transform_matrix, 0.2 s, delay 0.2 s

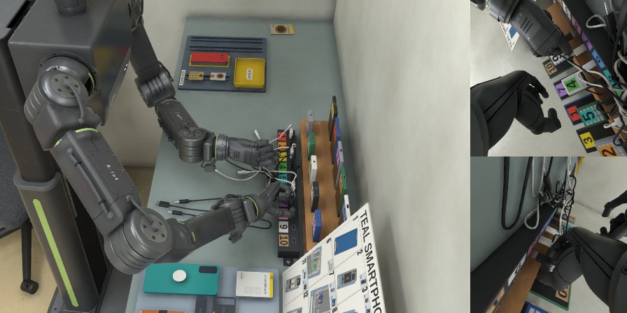R 550 -104 60, 93 8 -36, -8 100 1, 4, tips 15 26 90, 15 49 92, 5 37 55, -8 35 49, -18 35 45. L 486 5 139, 78 60 -14, -62 77 -17, 13, tips 14 -22 90, 14 -57 91, 5 -36 62, -8 -34 56, -18 -33 50. Base. Camera 492 -991 1109, -7 70 -71, 99 11 0
right matrix: -0.364 -0.079 0.928 0.550 -0.017 0.997 0.078 -0.104 -0.931 0.012 -0.364 0.060; gripper: 0.004; thumb: 0.015 0.026 0.090; index: 0.015 0.049 0.092; middle: 0.005 0.037 0.055; ring: -0.008 0.035 0.049; little: -0.018 0.035 0.045
left matrix: -0.009 -0.620 0.785 0.486 -0.222 0.767 0.602 0.005 -0.975 -0.169 -0.145 0.139; gripper: 0.013; thumb: 0.014 -0.022 0.090; index: 0.014 -0.057 0.091; middle: 0.005 -0.036 0.062; ring: -0.008 -0.034 0.056; little: -0.018 -0.033 0.050
base: 0.000 0.000 0.000

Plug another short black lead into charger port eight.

right matrix: -0.343 -0.063 0.937 0.551 -0.017 0.998 0.061 -0.104 -0.939 0.005 -0.344 0.056; gripper: 0.000; thumb: 0.015 0.030 0.089; index: 0.016 0.045 0.089
left thumb: 0.014 -0.021 0.090; index: 0.015 -0.058 0.091; middle: 0.005 -0.037 0.062; ring: -0.009 -0.034 0.056; little: -0.017 -0.033 0.050
